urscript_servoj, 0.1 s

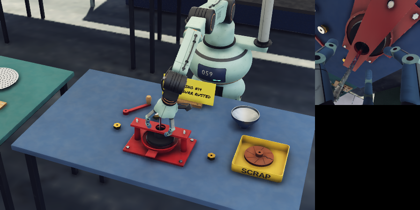R joints -1 63 45 -17 75 7, 647 -58 915, -14 -28 -95, 99 -2 -14, 94, tips 0 -75 147, 38 26 148, -36 25 148. Torso joints 308. Base. Camera 2041 475 2047, -77 -30 -57, -36 93 0
servoj([-0.0186, 1.1036, 0.7871, -0.2943, 1.3154, 0.1146])
rq_move(86)
set_thumb([0.000, -0.075, 0.147])
set_index([0.038, 0.026, 0.148])
set_middle([-0.036, 0.025, 0.148])
set_torso([0.308])
set_base([0.000, 0.000, 0.0000])

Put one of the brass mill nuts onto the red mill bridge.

servoj([-0.0186, 1.0477, 0.7666, -0.2893, 1.3910, 0.0926])
rq_move(23)
set_thumb([0.000, -0.081, 0.147])
set_index([0.060, 0.036, 0.147])
set_middle([-0.059, 0.035, 0.147])
